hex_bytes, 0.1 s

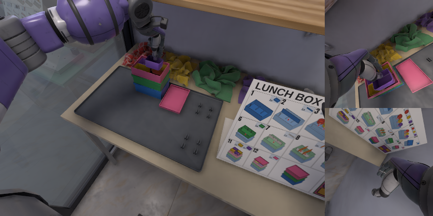R 327 285 -8, -9 55 -83, 68 64 36, 46, tips 15 16 124, 21 78 125, 4 78 125, -12 79 122. L -23 364 506, -6 99 -13, -41 -15 -90, 0, tips 15 -42 124, 23 -55 125, 5 -55 125, -10 -42 56. Base. Head 24 54. Camera 566, 0 81 59, 100 0 0

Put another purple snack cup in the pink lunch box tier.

8008008008008008008538008008008008008008008008008008008007FD8068187FE81481EFFF800800800800800800800800800800800800800800800800800
